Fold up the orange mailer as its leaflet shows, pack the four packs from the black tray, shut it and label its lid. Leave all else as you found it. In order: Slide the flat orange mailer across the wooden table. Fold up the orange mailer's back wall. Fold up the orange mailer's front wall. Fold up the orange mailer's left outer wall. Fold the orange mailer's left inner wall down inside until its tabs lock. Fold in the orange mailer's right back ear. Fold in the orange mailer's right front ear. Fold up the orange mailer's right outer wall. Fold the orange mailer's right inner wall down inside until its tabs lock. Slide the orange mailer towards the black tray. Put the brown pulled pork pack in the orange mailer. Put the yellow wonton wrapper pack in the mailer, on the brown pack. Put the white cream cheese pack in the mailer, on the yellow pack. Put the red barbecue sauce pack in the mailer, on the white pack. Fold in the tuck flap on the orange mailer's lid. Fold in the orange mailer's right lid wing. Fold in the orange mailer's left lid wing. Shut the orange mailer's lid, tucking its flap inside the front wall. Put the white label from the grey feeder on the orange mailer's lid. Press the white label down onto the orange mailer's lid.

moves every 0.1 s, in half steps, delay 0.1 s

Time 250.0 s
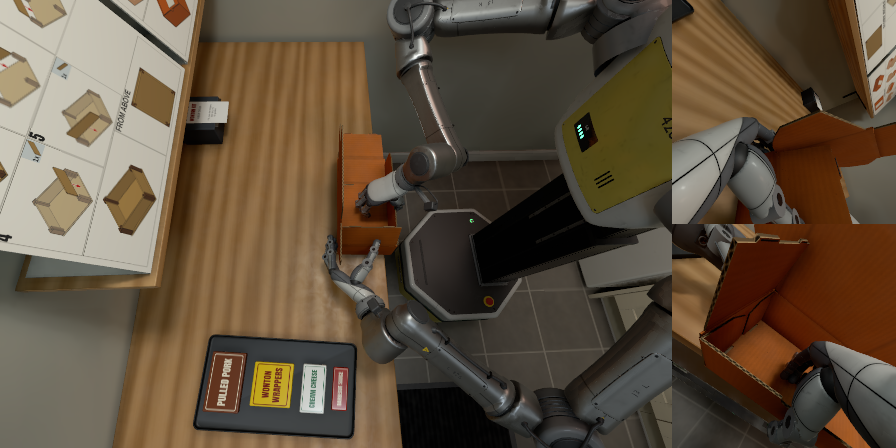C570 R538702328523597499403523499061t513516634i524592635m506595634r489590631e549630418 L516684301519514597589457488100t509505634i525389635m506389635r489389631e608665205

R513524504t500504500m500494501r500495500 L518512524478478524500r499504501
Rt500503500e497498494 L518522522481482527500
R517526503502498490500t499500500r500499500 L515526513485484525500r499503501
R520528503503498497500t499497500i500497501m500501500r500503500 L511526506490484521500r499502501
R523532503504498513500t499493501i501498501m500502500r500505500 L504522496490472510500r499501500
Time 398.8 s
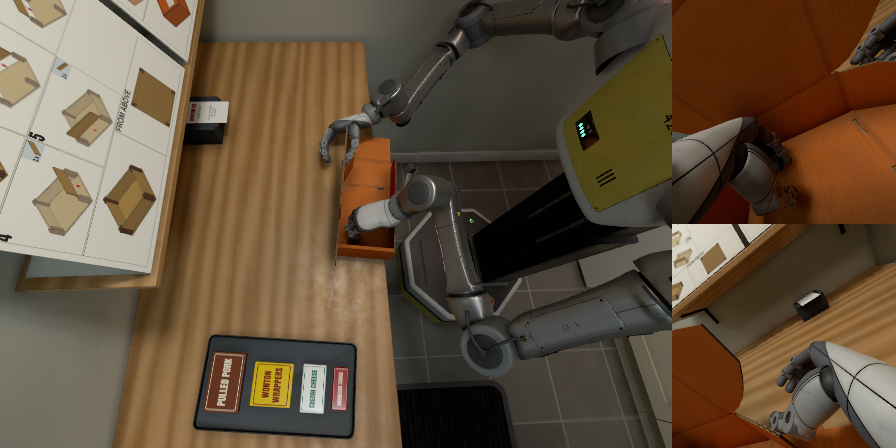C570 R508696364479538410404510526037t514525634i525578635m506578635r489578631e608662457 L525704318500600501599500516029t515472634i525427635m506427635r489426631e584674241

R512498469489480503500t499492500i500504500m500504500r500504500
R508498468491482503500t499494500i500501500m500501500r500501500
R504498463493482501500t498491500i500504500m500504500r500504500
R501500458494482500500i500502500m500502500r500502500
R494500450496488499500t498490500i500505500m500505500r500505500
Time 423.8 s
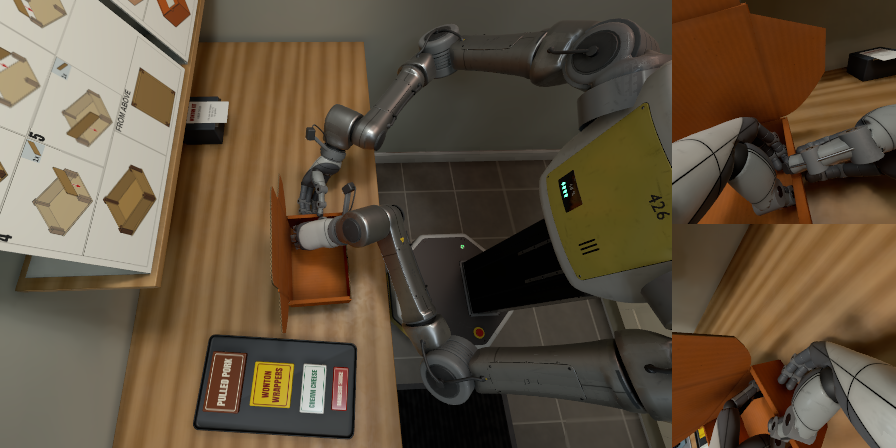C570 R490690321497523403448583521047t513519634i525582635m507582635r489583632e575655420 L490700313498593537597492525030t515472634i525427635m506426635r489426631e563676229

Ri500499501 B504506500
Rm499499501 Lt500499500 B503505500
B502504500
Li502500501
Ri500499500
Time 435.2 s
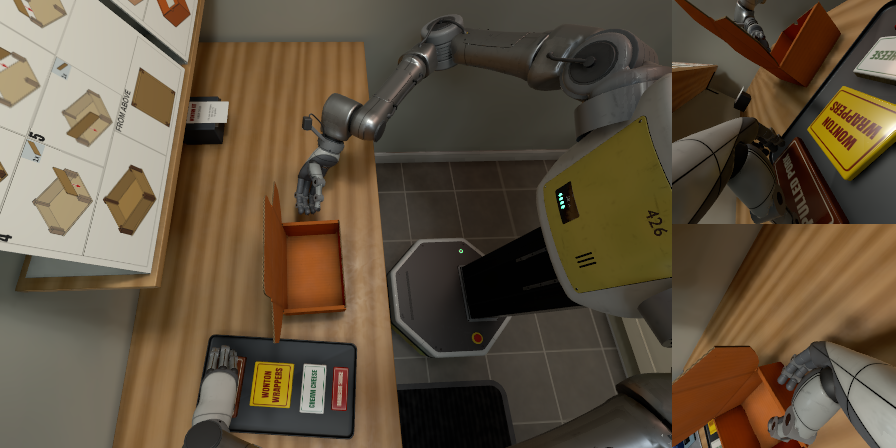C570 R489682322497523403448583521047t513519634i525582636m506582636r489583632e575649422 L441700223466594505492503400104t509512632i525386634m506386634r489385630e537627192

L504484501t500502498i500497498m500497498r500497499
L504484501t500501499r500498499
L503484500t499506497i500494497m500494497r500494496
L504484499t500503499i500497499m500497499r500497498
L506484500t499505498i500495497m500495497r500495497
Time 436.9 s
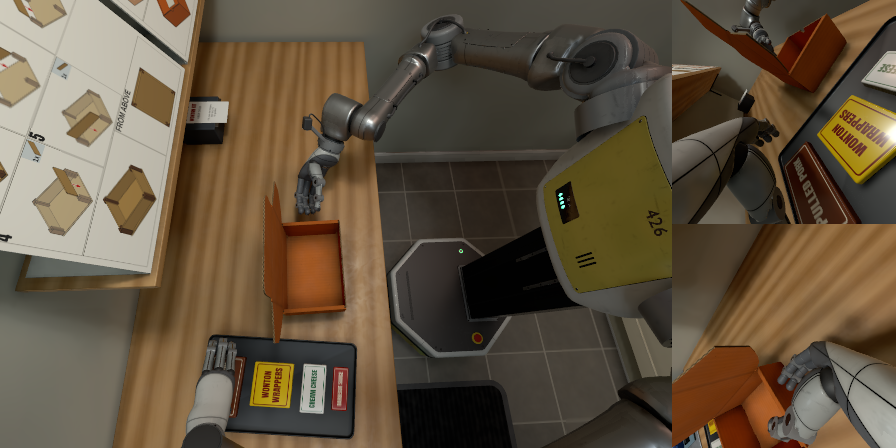C570 R489682322497523403448583521047t513519634i525582636m506582636r489583632e575649422 L441693223466594505492502400104t506529624i525369623m506369623r488369620e538625188

hold
hold
L502524493500502500500t500501499r500499499
L500550486500504500500
L502554490
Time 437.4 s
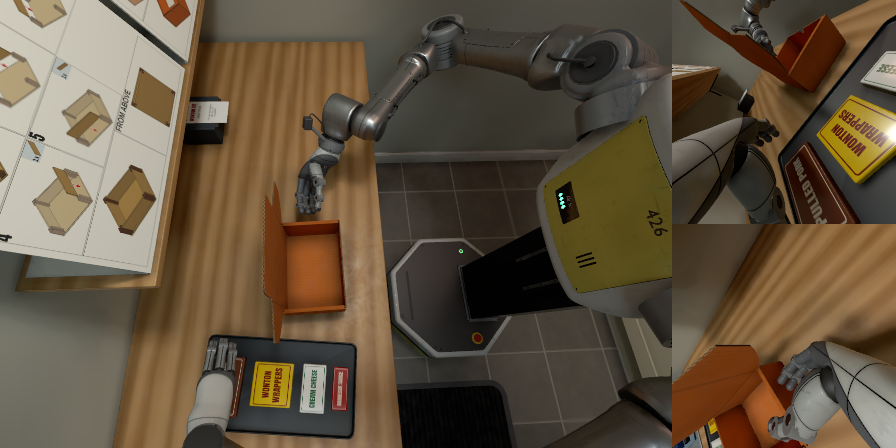C570 R489682322497523403448583521047t513519634i525582636m506582636r489583632e575649422 L441696222467594505491503400104t507529625i525369623m506369623r488368619e536627193

L504540496
L504526499
L506516500
L507506502
L507500502
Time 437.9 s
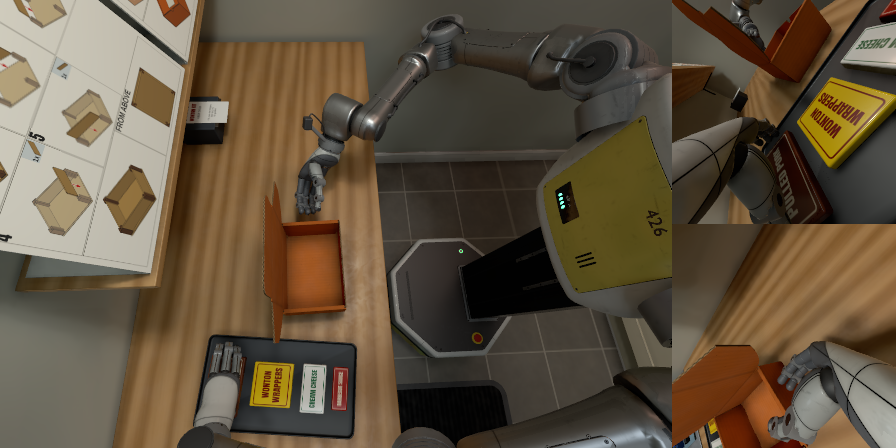C570 R489682322497523403448583521047t513519634i525582636m506582636r489583632e575649422 L441705221467594506490503401104t507527625i525369623m506369623r488368619e534630201

hold
Lt500500499i499501501m500502501r500501501
Lt501496501i499505504m500506504r500505504
Lt501492502i500508506m500509506r500508506
Lt501491504i500510507m500510507r500510507
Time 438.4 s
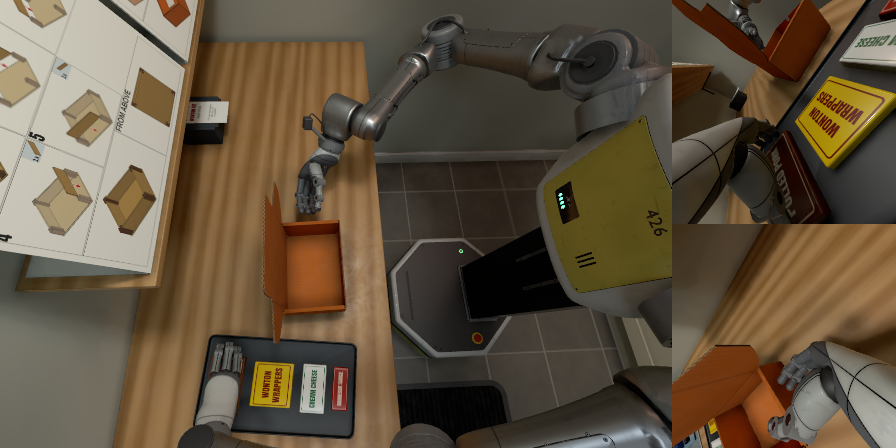C570 R489682322497523403448583521047t513519634i525582636m506582636r489583632e575649422 L441706221466594506490503400104t507526625i525373625m506373626r488371621e534629201

Lt500503500i500511507m500510507r500511507
Lt499509495i500502500m500502501r500506504
Lt498499500i500504500m500498498
Lt499486506i500512504m500505500r500501501
Lt499475508i500516506m500509502r500504502
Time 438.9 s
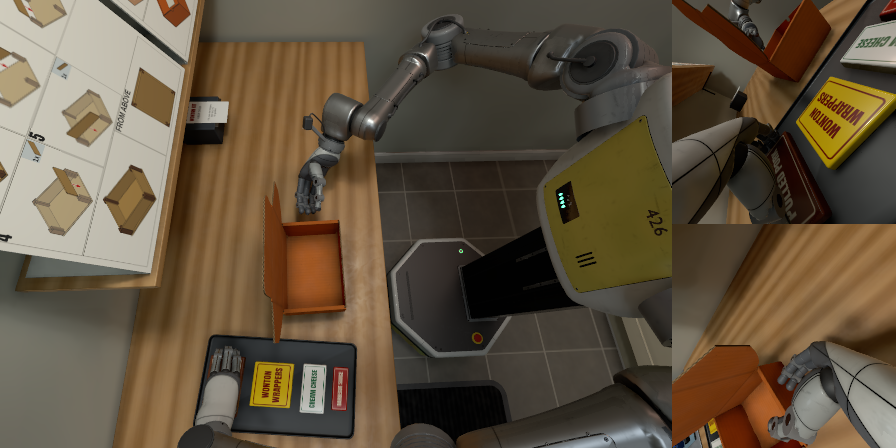C570 R489682322497523403448583521047t513519634i525582636m506582636r489583632e575649422 L441705221467594506490503400104t507524627i524380629m506380631r488382629e534629201

Lt499478506i500516505
Lt499479505m500506501
Lt498480505r500505501
Lt498480505
L506496500t498480505
L506488500t498480505r500503501
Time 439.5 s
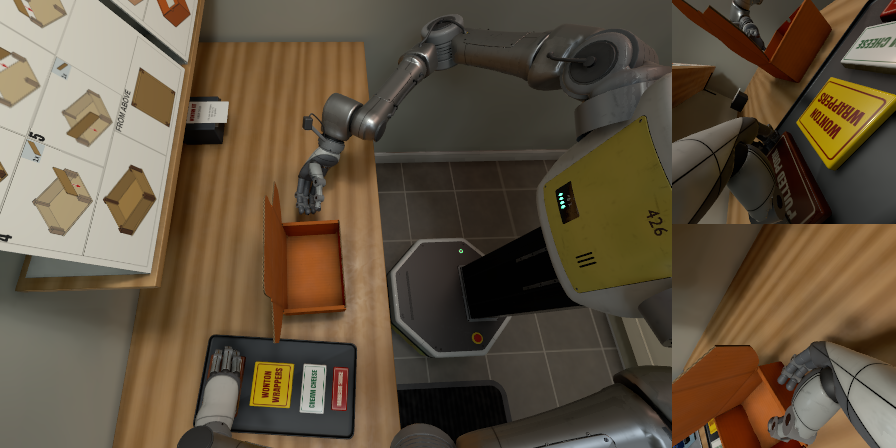C570 R489682322497523403448583521047t513519634i525582636m506582636r489583632e575649422 L441705221467594506490503401104t508520628i525382631m507383632r488385630e534629201

L506472500t498480505
L507460499t498480505
L507468499t498480505r501502501
L507484502t498480505
Lt498480505m499507501r501503501
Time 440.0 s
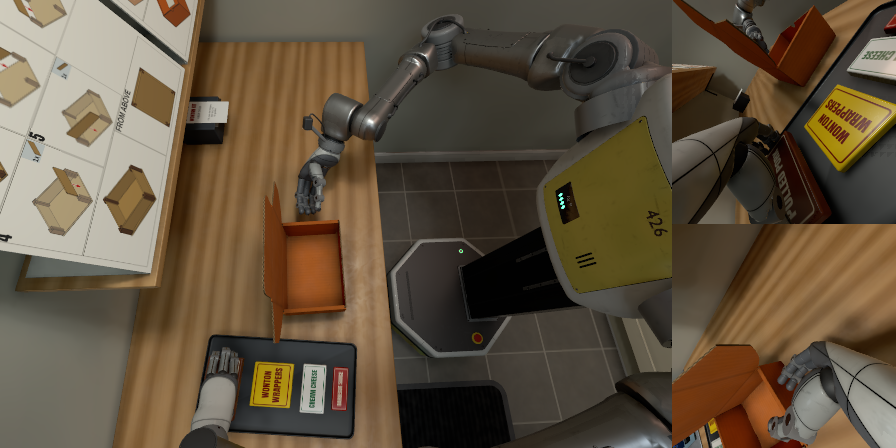C570 R489682322497523403448583521047t513519634i525582636m506582636r489583632e575649422 L441699221466594505490502400104t508520629i525382631m507383632r489386631e536628194

L504496501t498480505i498514504r500504501
L508494500t498480505e497494503
L531488501t498480505r500503501e524496452
L559484501t498480505e548498412
L578482500501498501500t498480505r501500500e559498402
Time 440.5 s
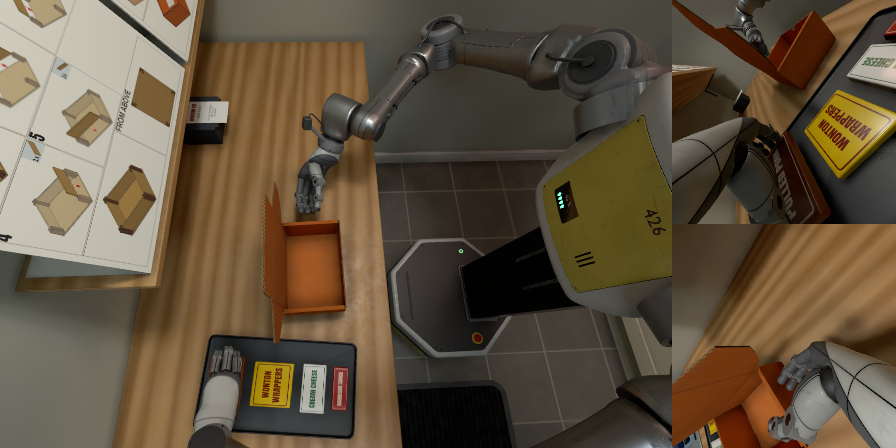C570 R489682322497523403448583521047t513519634i525582636m506582636r489583632e575649422 L446698222466594505491502400104t508520629i525382631m507383632r489387631e541627183

L591474499t498480505e564488405
L606464498503496500500t498480505r501502500e574474401
L617454495501494499500t498480505
L620444492501492499500t498480505
L619438491501492499500t498480505r500498500
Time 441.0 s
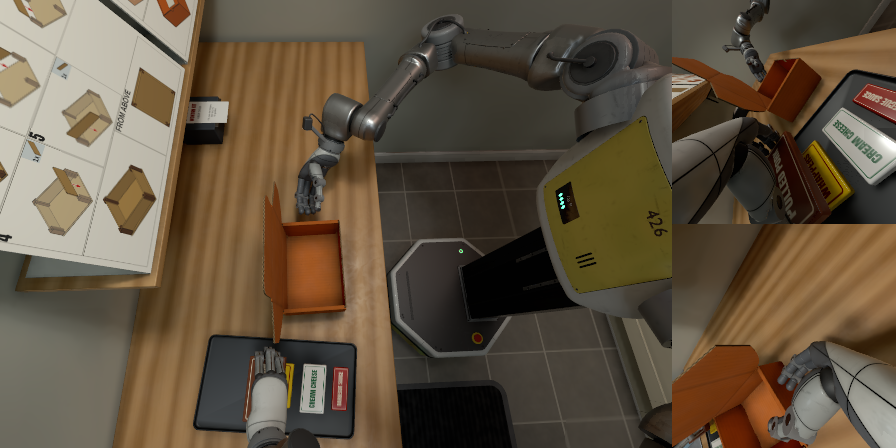C570 R489682322497523403448583521047t513519634i525582636m506582636r489583632e575649422 L473689221466594503496502400104t508520629i525382631m507383632r489387631e563618157

L613436491501492499500t498480505e579438435
L593444496501492499500t498480505r500502501e562444455
L565460504501494499500t498480505i499514504r500505501
L535478530501496499500t498480505r500504501
L511492567501496499500t498480505r500502500
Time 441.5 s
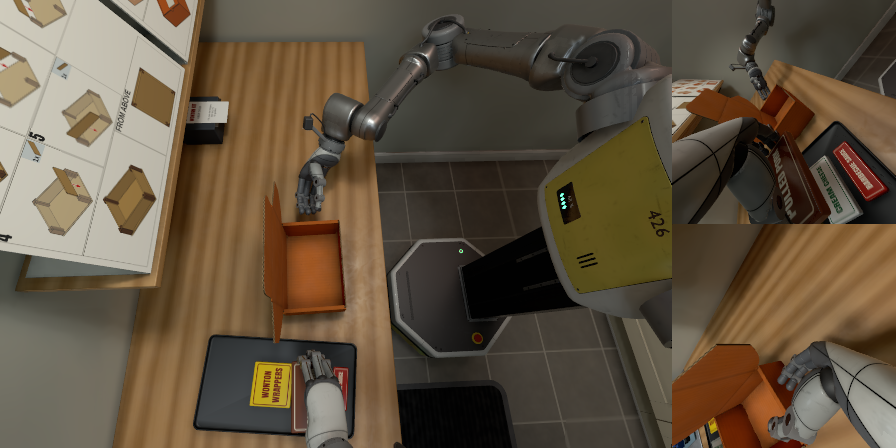C570 R489682322497523403448583521047t513519634i525582636m506582636r489583632e575649422 L494677222466594501503502400104t508520629i525382631m507383632r489387631e577607146

L498500599t498480505r501500500
L496502620500498500500t498480505
L497500627t498480505r500502501
L497500630t498480505r500503501
L497502630501498501500t498480505
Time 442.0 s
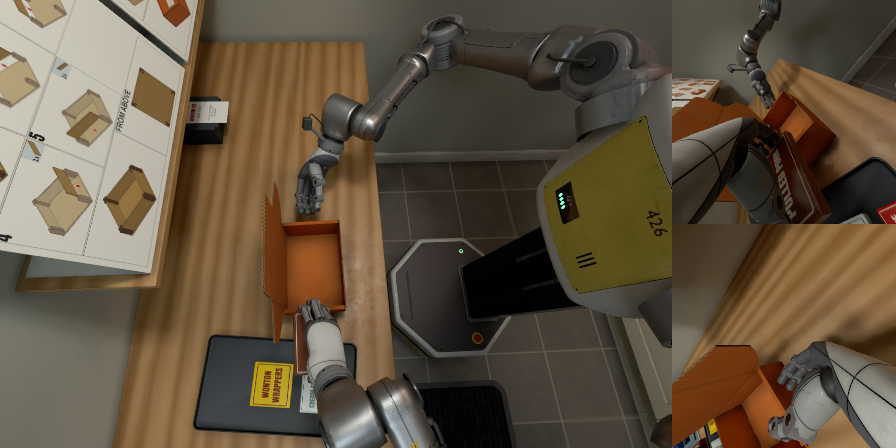C570 R489682322497523403448583521047t513519634i525582636m506582636r489583632e575649422 L493678251467594500505502400104t508520629i525382631m507383632r489387631e561618157

L496504629t498480505r500501500
L496508623t498480505
L496510612t498480505
L498526590t498480505m500507501r501502501
L499550565t498480505
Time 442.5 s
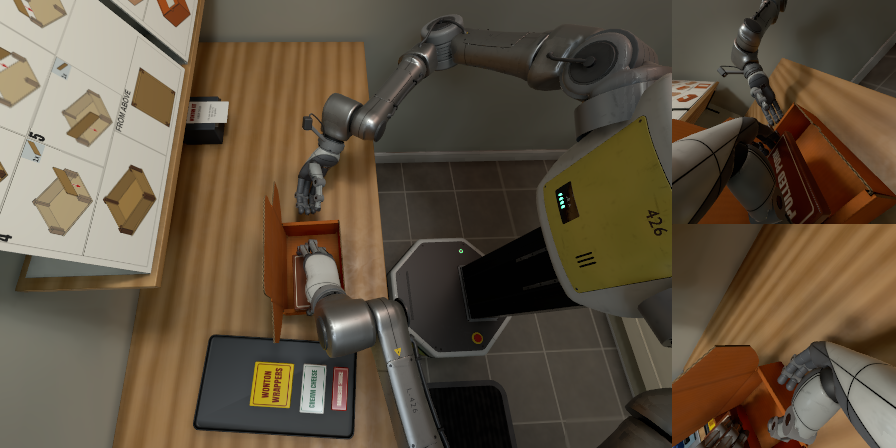C570 R489682322497523403448583521047t513519634i525582636m506582636r489583632e575649422 L491682282467594500506502400104t508520629i525382631m507383632r489386631e547632178

L501570538t498480505
L502578517t498480505r500501500
L503572506t498480505
L503562500t498480505
L503546497t498480505
